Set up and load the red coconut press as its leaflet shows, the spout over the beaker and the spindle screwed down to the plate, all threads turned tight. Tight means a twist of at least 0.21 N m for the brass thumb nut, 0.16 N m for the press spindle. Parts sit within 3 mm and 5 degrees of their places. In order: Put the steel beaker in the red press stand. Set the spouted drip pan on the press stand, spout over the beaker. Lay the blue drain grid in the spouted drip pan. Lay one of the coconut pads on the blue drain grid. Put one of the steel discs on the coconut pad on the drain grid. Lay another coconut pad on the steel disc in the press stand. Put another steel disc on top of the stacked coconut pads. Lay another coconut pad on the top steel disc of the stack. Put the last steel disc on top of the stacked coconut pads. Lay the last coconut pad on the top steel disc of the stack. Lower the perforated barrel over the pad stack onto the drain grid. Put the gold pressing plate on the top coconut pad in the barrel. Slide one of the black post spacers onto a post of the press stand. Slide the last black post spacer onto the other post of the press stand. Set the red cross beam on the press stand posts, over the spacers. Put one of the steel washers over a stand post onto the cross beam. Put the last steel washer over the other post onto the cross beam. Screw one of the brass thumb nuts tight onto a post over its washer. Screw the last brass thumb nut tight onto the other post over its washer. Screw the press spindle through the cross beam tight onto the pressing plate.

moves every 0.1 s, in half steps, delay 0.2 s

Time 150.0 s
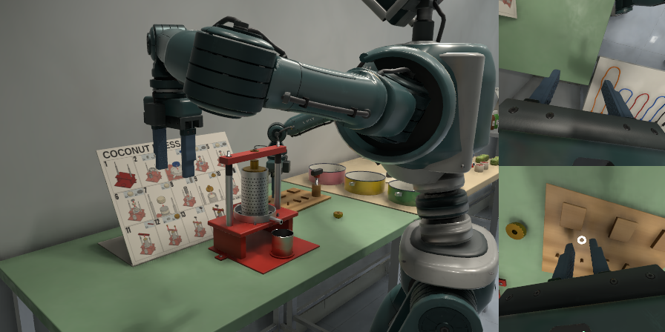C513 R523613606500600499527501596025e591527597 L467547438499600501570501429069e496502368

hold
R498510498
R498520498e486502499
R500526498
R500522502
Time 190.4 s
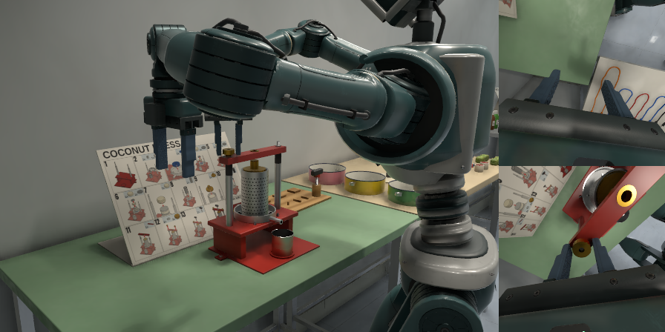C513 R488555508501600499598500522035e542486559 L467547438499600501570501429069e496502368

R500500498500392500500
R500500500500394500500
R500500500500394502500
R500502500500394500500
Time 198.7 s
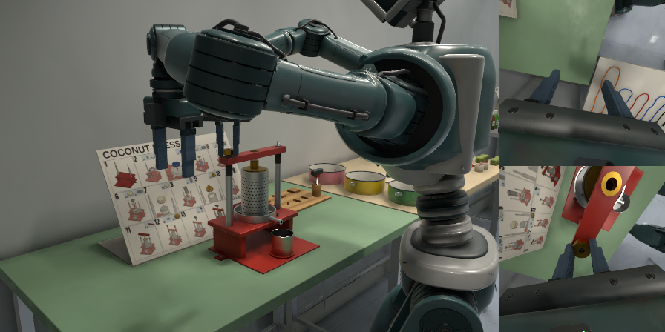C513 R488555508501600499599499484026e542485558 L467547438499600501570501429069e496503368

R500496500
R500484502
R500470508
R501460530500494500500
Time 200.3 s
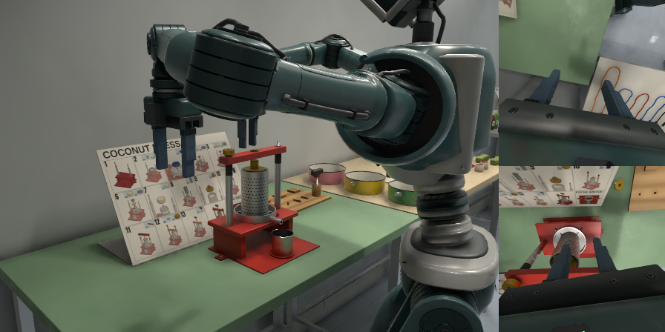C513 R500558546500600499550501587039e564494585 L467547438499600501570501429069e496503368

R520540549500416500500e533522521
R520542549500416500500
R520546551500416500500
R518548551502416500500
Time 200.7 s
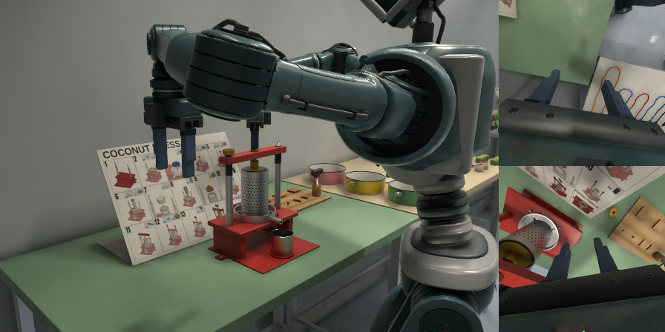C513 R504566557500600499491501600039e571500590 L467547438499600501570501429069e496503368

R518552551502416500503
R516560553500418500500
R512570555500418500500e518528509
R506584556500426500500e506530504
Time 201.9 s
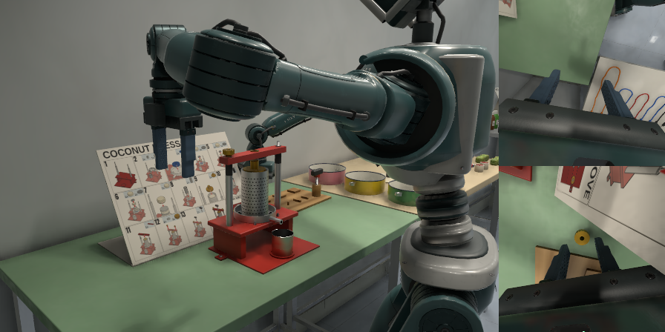C513 R505610583500600499404500527042e572523593 L467547438499600501570501429069e496503368

hold
R498506500
R498516500
R500528498
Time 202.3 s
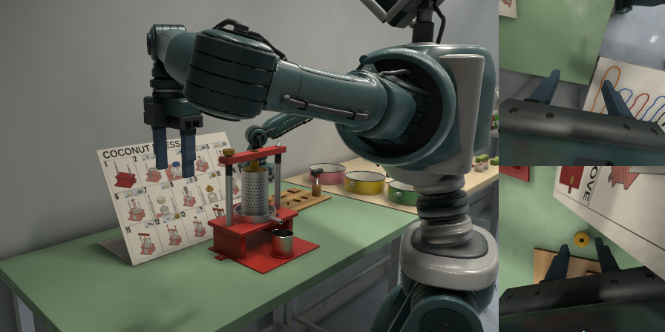C513 R505611583500600499404500527042e572523592 L467547438499600501570501429069e496503368

R500534498
R500530500
R500520500
R502510500
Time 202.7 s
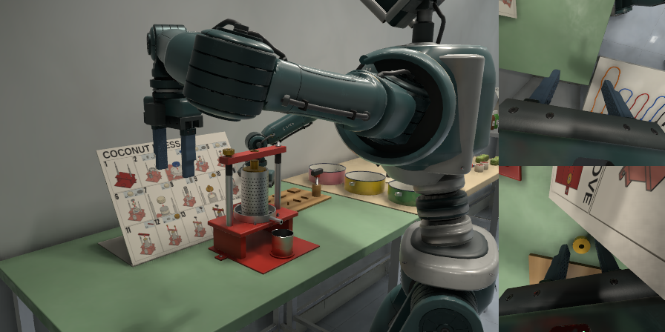C513 R505617583500600499404500527042e571526592 L467547438499600501570501429069e496503368

hold
hold
R500500500500500500479
hold
hold
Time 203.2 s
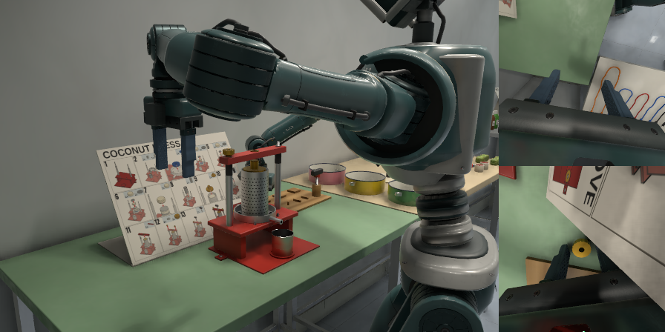C513 R505619583500600499404500527042e570527591 L467547438499600501570501429069e496503368

hold
hold
hold
hold
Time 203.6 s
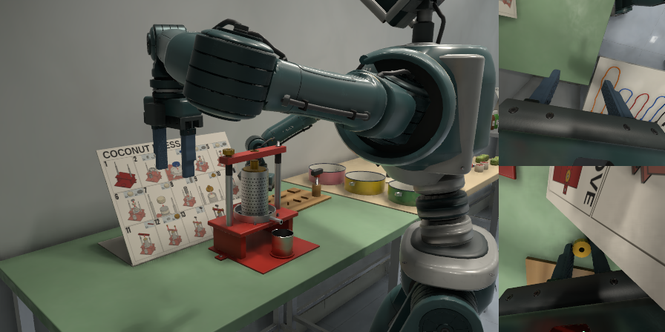C513 R505619583500600499404500527027e570527591 L467547438499600501570501429069e496503368

hold
R504482502
R510462506500498500500
R524428509500486500500e539458520
R534404507500470500500e551446522
R532384493500450500500
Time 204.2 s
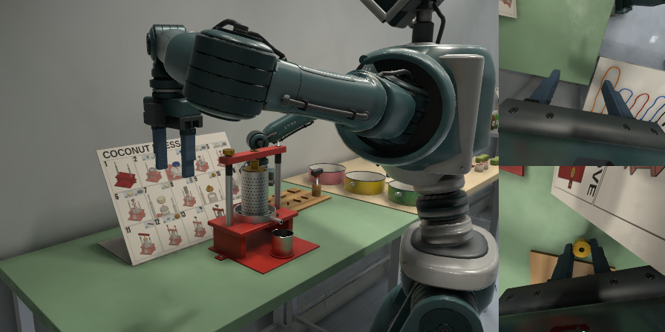C513 R507614584500600499403500525027e572525592 L467547438499600501570501429069e496503368

R523380475500434498500
R514380459500420498500
R506384450500414498500
R502388444500412498500
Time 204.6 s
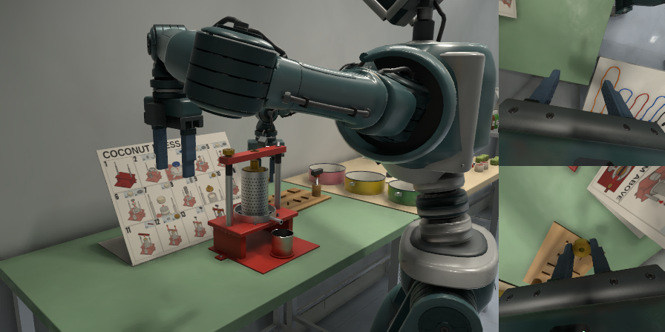C513 R513589581499600499401499486027e583514596 L467547438499600500570501429069e496502368

R503394440500412500500e494456492
R501396432500414500500
R503396426500418498500
R506398416500428498500
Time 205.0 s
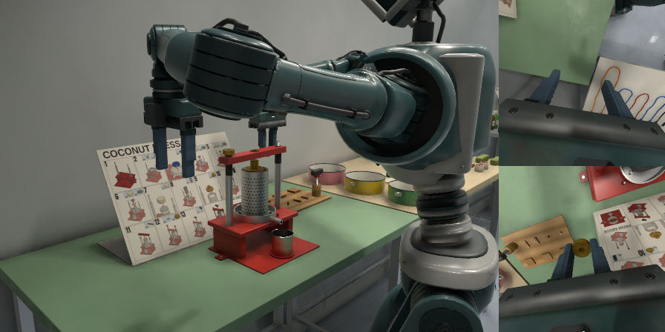C513 R514566569499600499430499429027e584505596 L467547438499600501570501429069e496502368

R510410410500442500500
R518436409500466500500
R526462413e477466481
R523496441
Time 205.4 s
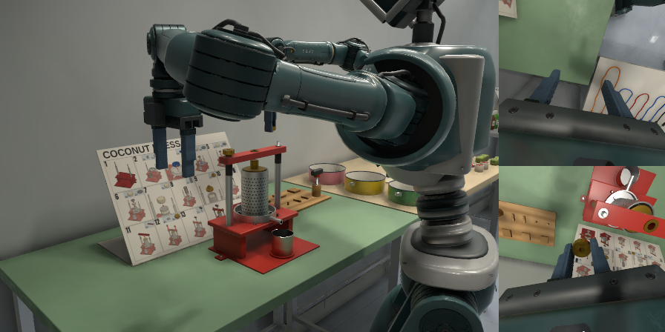C513 R515545551499600500472499404027e579497592 L467547438499600501570501429069e496503368

R515518471
R506520492
hold
hold
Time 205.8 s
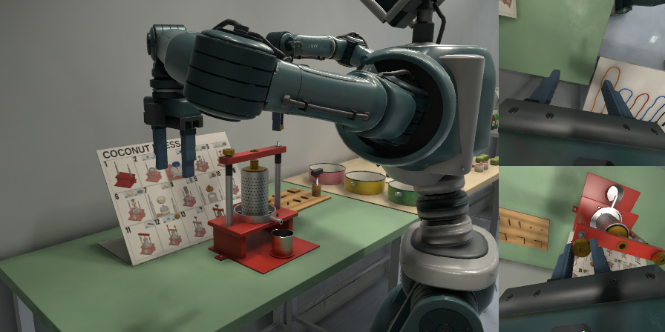C513 R520545540500600500474500403027e576493590 L467547438499600501570501429069e496503368

hold
R498508500
R498516500
R500522500
R500524500
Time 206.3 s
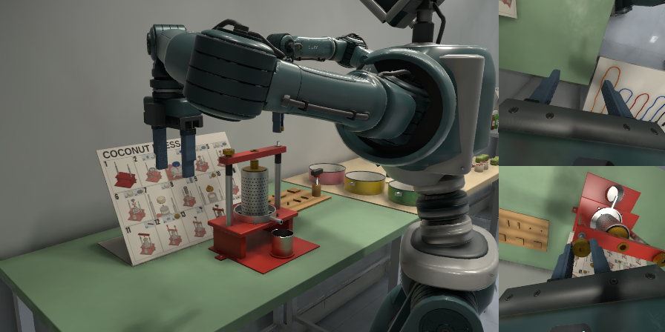C513 R520546540500600499474499404027e576493590 L467547438499600501570501429069e496503368

R500522500
R500518500
R500514500
R500512500500508500490
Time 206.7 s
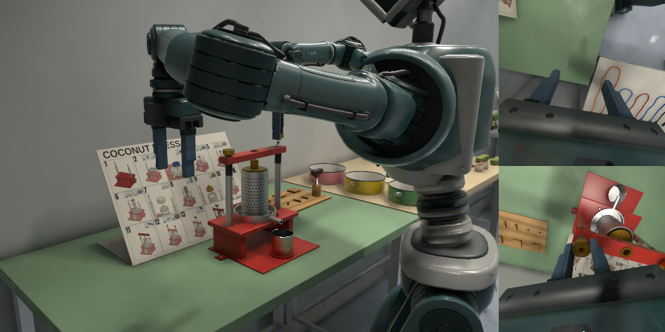C513 R519551540500600499474499404027e575496591 L467547438499600501570501429069e496503368

R500508500500544500500
R500502500500586500500e502488498
R500500500500608500500
R500500500500612500500e504482496
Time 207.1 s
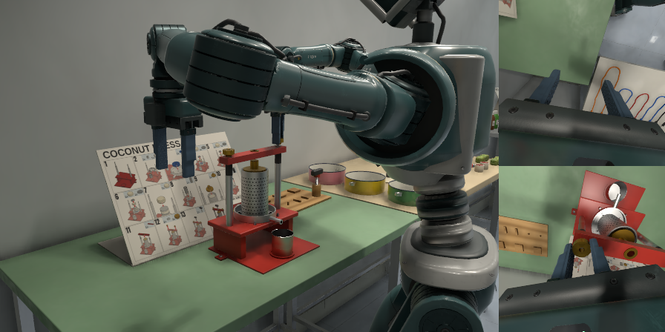C513 R520553540500600499461499408027e575496591 L467547438499600501570501429069e496503368

R500500500498612500500
R500500500500612500500
R500500500500610500500e502484496
R500500500500610500500
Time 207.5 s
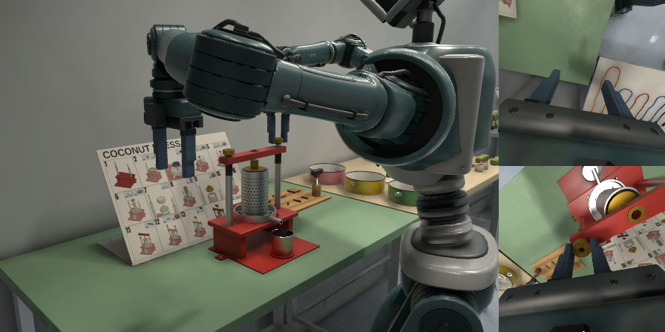C513 R520553540500600499407500464027e576493590 L467547438499600501570501429069e496503368

R500500500500610500500
R500500500500612502500e504482494
R500500500500612502500
R500500500500610500500
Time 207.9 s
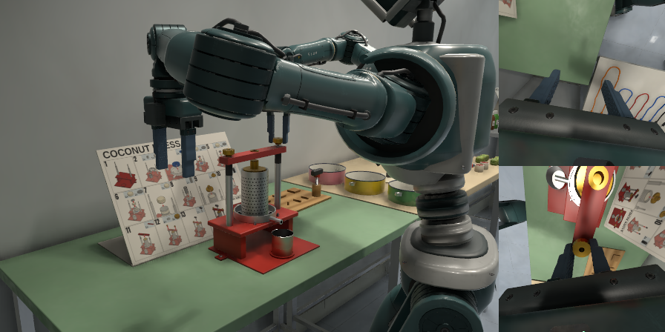C513 R520553540501600499410501543027e576490589 L467547438499600501570501429069e496502368

R500500500500610500500e502482492
R500500500500612500500
R500500500500612500500e502478490
R500500500500612500500
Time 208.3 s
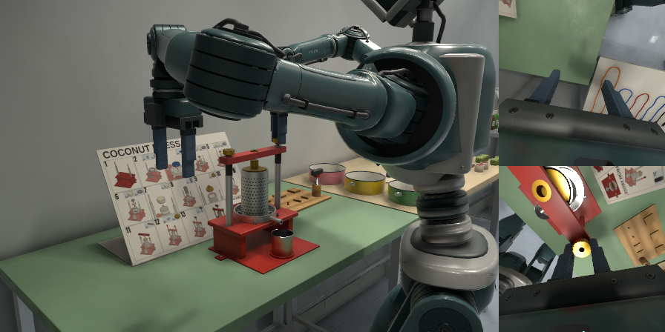C513 R520553540500600499470501595027e577487588 L467547438499600501570501429069e496502368

R500500500500610500500
R498500500500610500500e501478488
R498500500500612500500
R498500500502610500500
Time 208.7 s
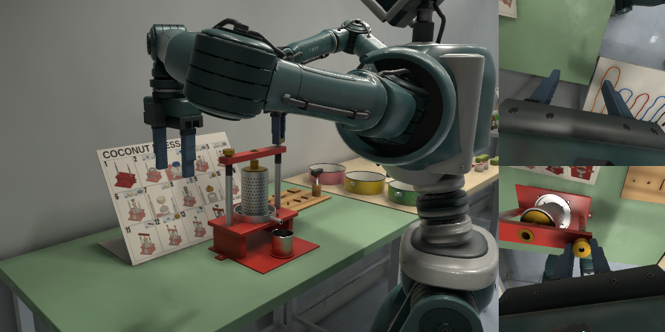C513 R520553540500600499549501587027e577483586 L467547438499600501570501429069e496502368

R498500500500610500500e501474484
R498500502500612500500
R498500502500612500500
R498500502500602500500
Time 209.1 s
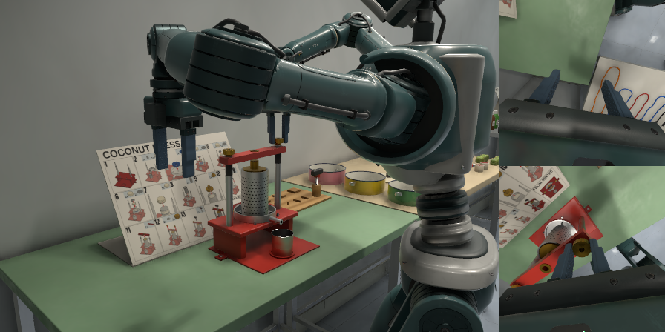C513 R520553539500600499597500525027e577477583 L467547438499600501570501429069e496502368

R500500502502564500500
R500500502502524500500
R500500502500504500500
hold
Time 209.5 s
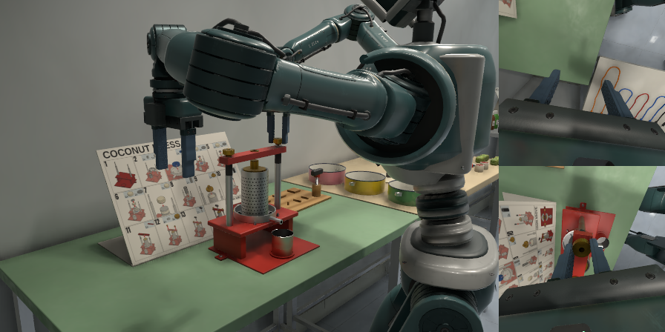C513 R520553539500600499591499458027e578473580 L467547438499600501570501429069e496502368

R500500502500500500510
R500500502500500500508
hold
hold
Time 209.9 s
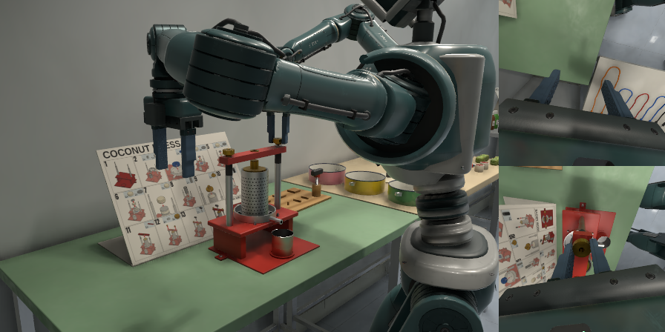C513 R520553539500600499590499456028e578473580 L467547438499600501570501429069e496502368

R500500498500492500500
R500500498500456500500
R500502500500418500500e498516510
R500502500500398500500
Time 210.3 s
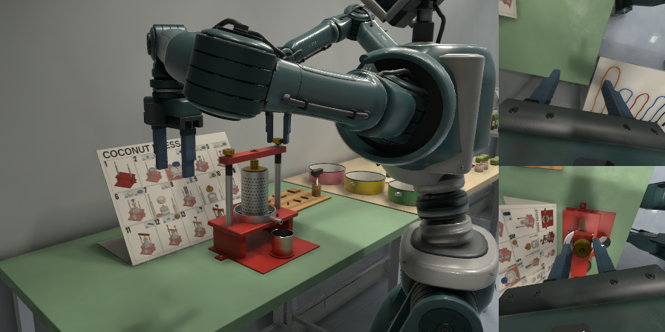C513 R520553540500600499590499457035e578473580 L467547438499600501570501429069e496502368

R500500500500392500500
R500500500500392500500
R500500500500392500500
R500500500500394500500e498516508
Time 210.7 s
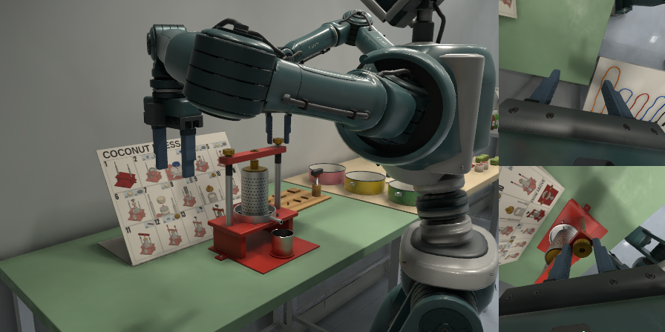C513 R520554539500600499597500524035e577478583 L467547438499600501570501429069e496502368

R498500500500394500500
R500500500500394500500
R500500500500394500500
R500500500500394500500e498516506
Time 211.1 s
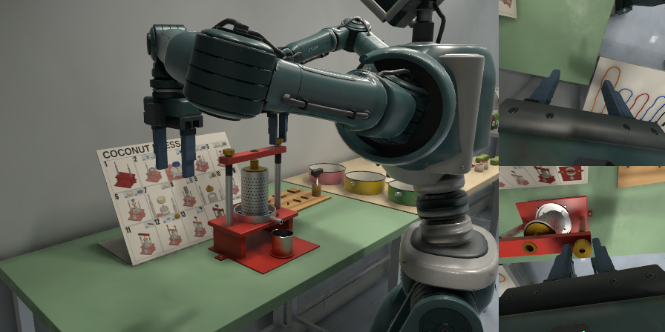C513 R520554540500600499552501586035e577482586 L467547438499600501570501429069e496502368

R500500498500394500500
R500500500500394500500
R500500500500394500500e498516506
R500500500500392500500
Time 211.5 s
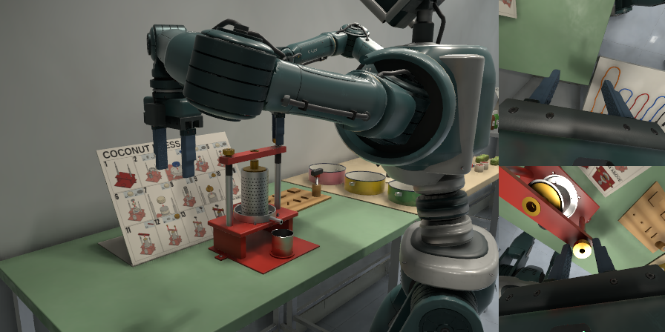C513 R520554539500600499476501597035e576486587 L467547438499600501570501429069e496503368

R500500500500392500500
R500500500500394500500e498514506
R500500500500394500500
R500500500500394500500
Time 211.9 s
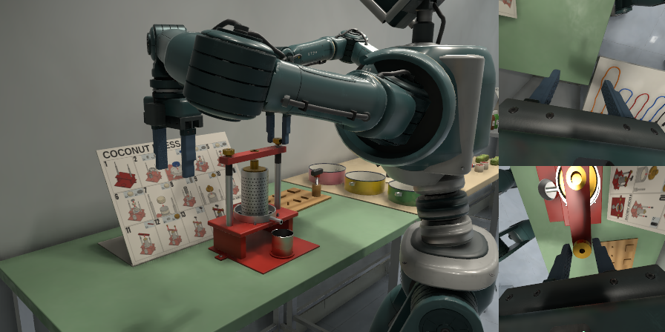C513 R520553540500600499414501551035e576490589 L467547438499600501570501429069e496503368

R500502500500394500500e498512502
R500500500500394500500
R500500498500394498500
R500500500500392498500
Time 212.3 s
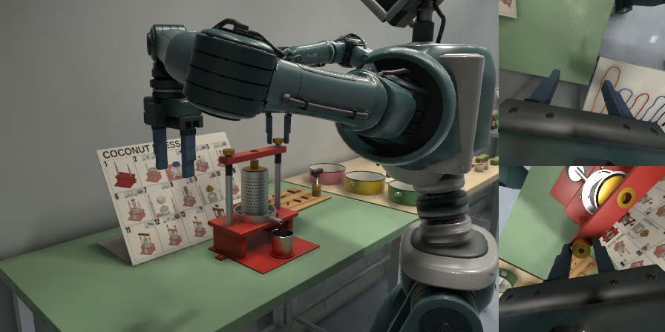C513 R520554540500600499403500476035e575493590 L467547438499600501570501429069e496503368

R500500500500392500500e498510502
R500500500500394500500
R500500500500394500496
R500500500500394500500e498510502
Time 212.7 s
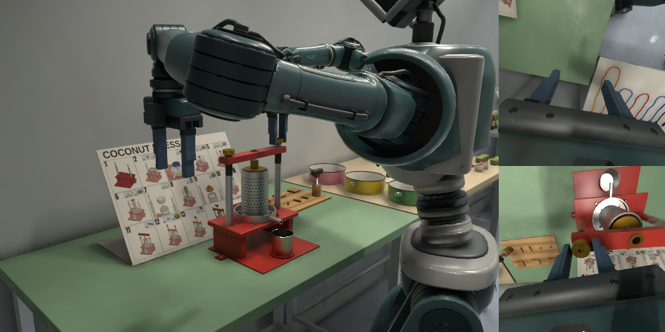C513 R520554540500600499448500414035e575496591 L467547438499600501570501429069e496503368

R500500500500400500500
R500500500500436500500
R500500500500476500500
hold
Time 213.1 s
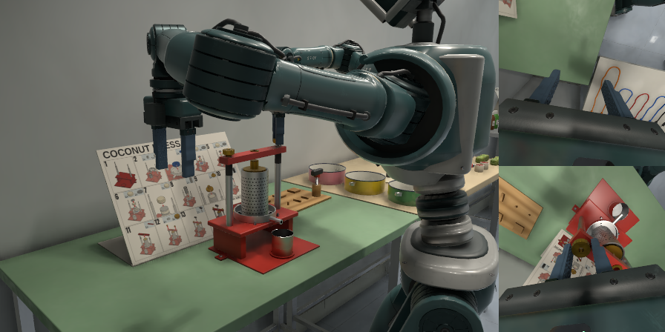C513 R520553540500600499522499402031e574498591 L467547438499600501570501429069e496503368

R500500500500500500487
hold
hold
hold
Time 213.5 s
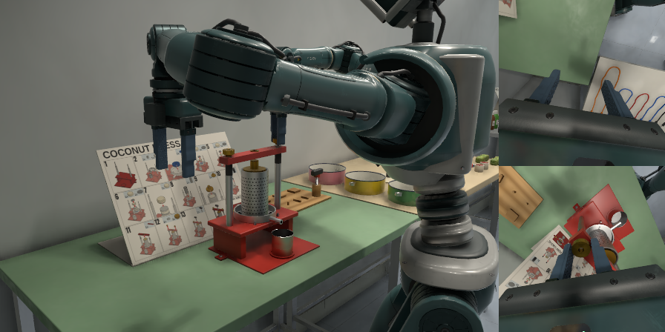C513 R520553540500600499532499405028e574499591 L467547438499600501570501429069e496503368

R500500498500508500500
R500500498500546500500
R500500498500586500500e502488498
R500500498500604500500
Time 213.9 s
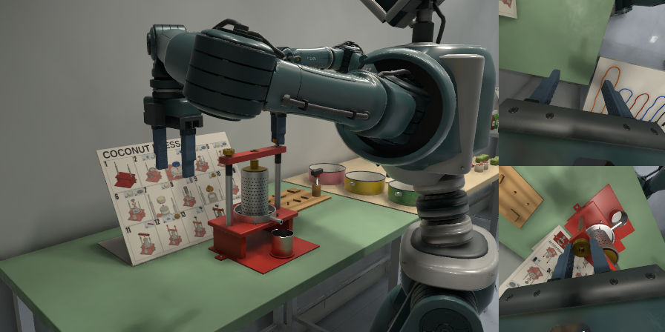C513 R520553540500600499530499405027e574499591 L467547438499600501570501429069e496503368

R500502498500610500500e502484496
R500502498500610500500
R500502498500610500500
R500502496500610500500e500486496
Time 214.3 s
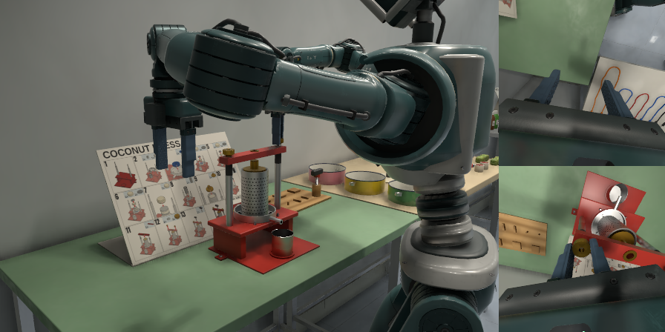C513 R520554540500600499463500407027e575496591 L467547438499600500570501429069e496503368

R500502496500612500500
R500502496500610502500
R498502496500610502500e502484496
R498502496500610500500
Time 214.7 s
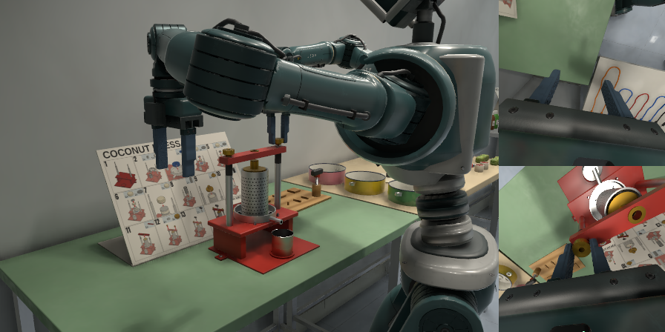C513 R520554540501600499407500463027e575494590 L467547438499600501570501429069e496503368

R498502496498610500500
R498502496498610502500e504484494
R498502496500612502500
R498502496500610500500
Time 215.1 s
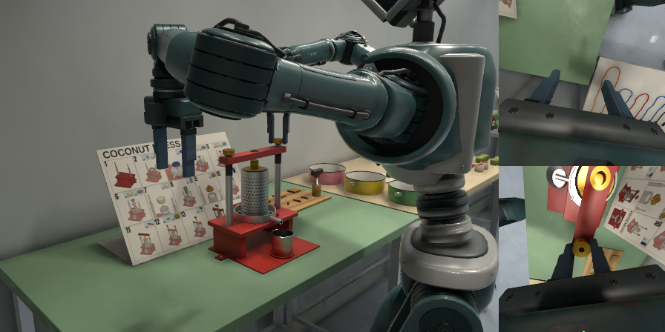C513 R520554540501600500409501540027e576491589 L467547438499600500570501429069e496502368

R496502498500610502500e500482492
R496502498500610502500
R496502498500610502500
R496500498500610502500e500480490
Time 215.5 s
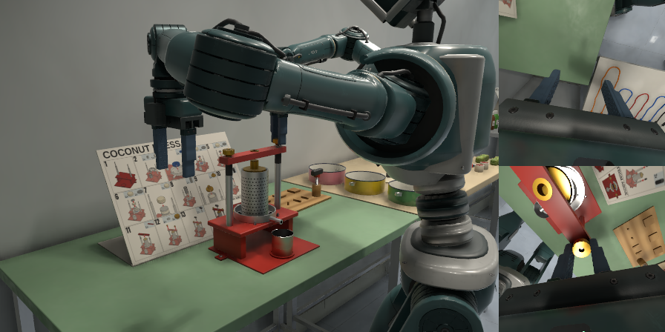C513 R520554540501600499466501594027e576487588 L467547438499600501570501429069e496503368

R496500500500610502500
R496500500500610500500e503476488
R496500500500610500500
R496500500502610502500
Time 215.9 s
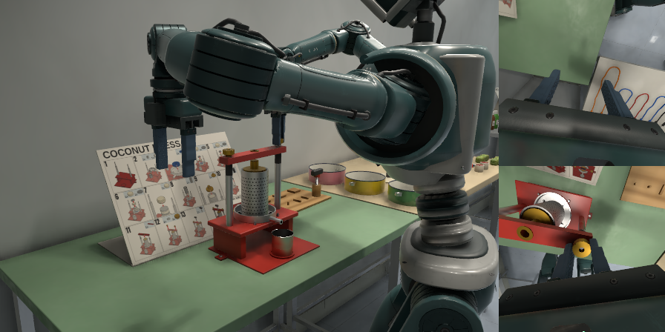C513 R520554540501600499544501590027e577483586 L467547438499600501570501429069e496502368

R498500500502612502500
R498500502500610500500e501474484
R498500502500610500500
R498500502500610500500
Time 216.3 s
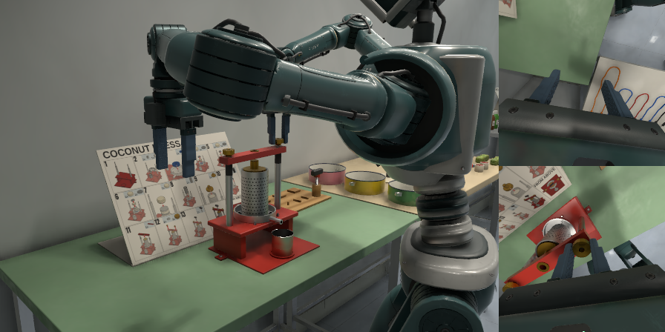C513 R520554539500600499595500531027e577479584 L467547438499600501570501429069e496503368

R498500502500602500500
R500500502502564500500
R500500502502524500500
hold
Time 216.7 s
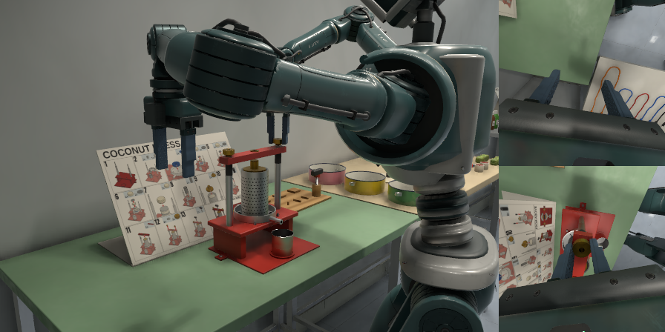C513 R520554539500600499589499454027e577473580 L467547438499600501570501429069e496503368

hold
R500500502500498500510
R500500502500498500508
hold
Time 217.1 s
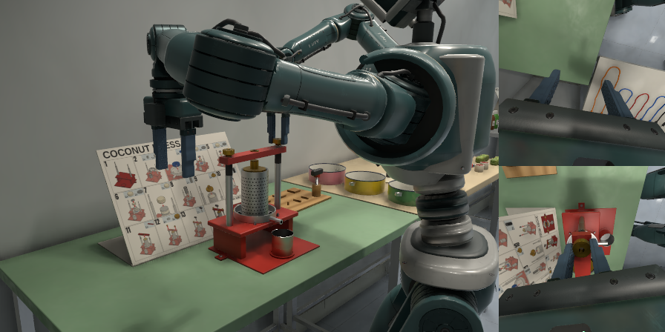C513 R520554539501600499583499444027e577473580 L467547438499600501570501429069e496503368

hold
R500500498500494500500
R500500500500458500500
R500502500500416500500e499516512
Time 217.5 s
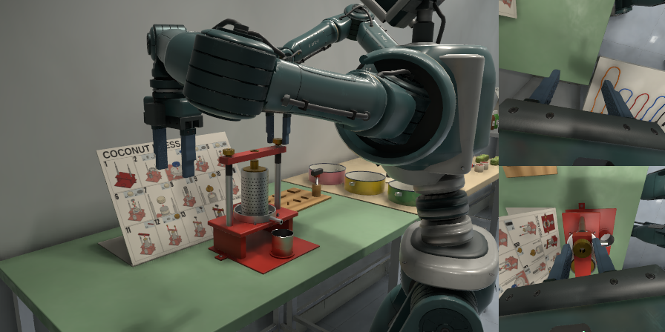C513 R520554540501600499584499445035e578473580 L467547438499600501570501429069e496503368

R500502500500398500500
R500500500500394500500
R500500498500392500500
R500500500500394500500e497520512
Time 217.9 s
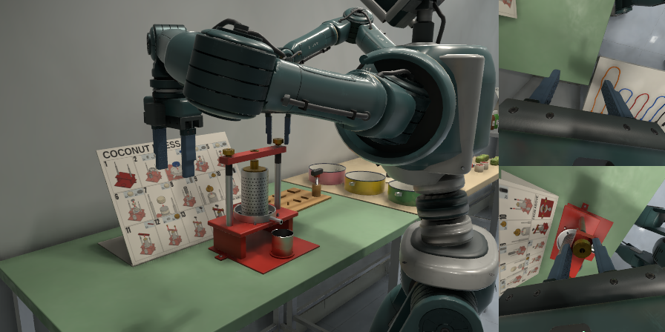C513 R520554540500600499600500492035e577476582 L467547438499600501570501429069e496503368

R500500500500394500500
R500500500500394500500
R500500500500394500500
R500500500500392500500e498516506
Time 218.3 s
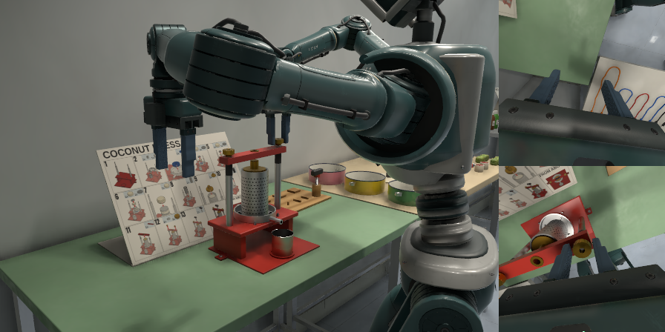C513 R520554540500600499576500565035e577481585 L467547438499600501570501429069e496502368

R500500500500394500500
R500500498500394500500
R500500500500392500500
R500500500500394500500e498514506
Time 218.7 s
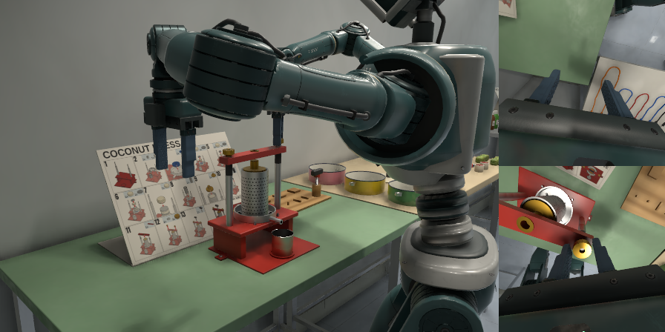C513 R520554540500600499508501600035e576485587 L467547438499600501570501429069e496503368

R500500500500394500500
R500502500500392500500
R500500500500394500500e498514504
R500500500500394498500
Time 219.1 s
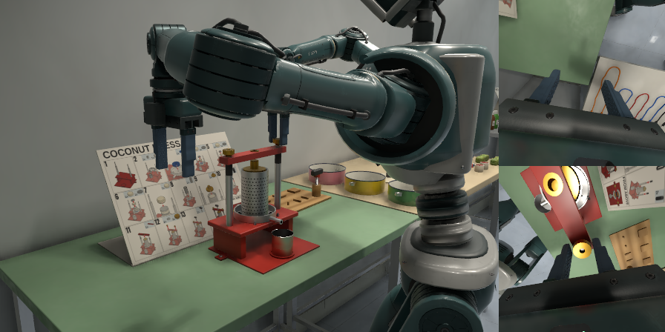C513 R520554540500600499435500576035e576489589 L467547438499600501570501429069e496502368

R500500500500394498500
R498500500500394500500e498512504
R498500500500392500500
R500500498500394500500
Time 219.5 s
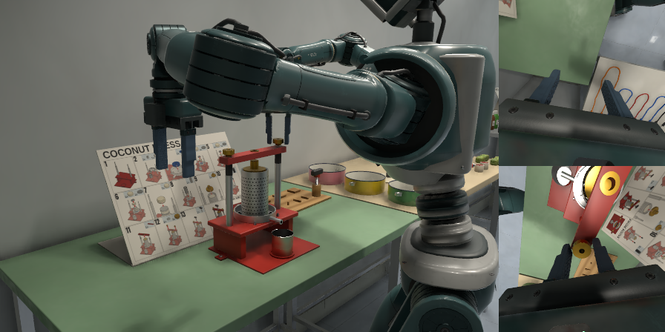C513 R520554540501600499400501508035e575492590 L467547438499600501570501429069e496502368

R500500500500394500500
R500500500500394500500e500510502
R500500500500396500500
R500500500500392500496
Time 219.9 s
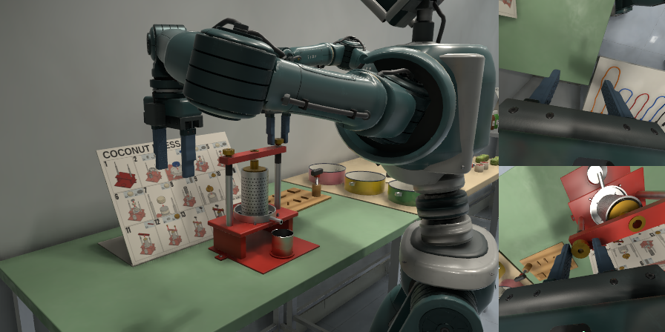C513 R519554540500600499424500435035e575496591 L467547438499600501570501429069e496502368

R500500500500394500500e498510502
R500500500500400500500
R500500500500438500500
R500502500500476498500
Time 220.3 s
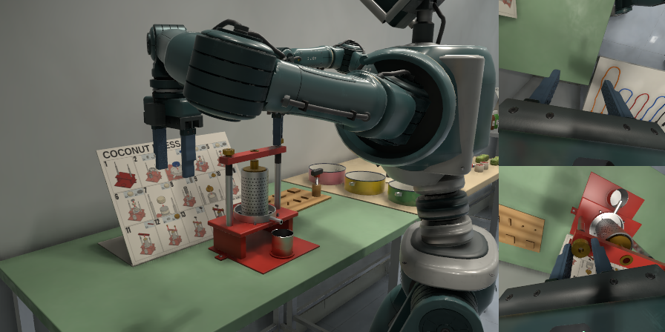C513 R519554540500600499492499400031e575498591 L467547438499600501570501429069e496503368

R500500500
R500500500500500500487
hold
hold
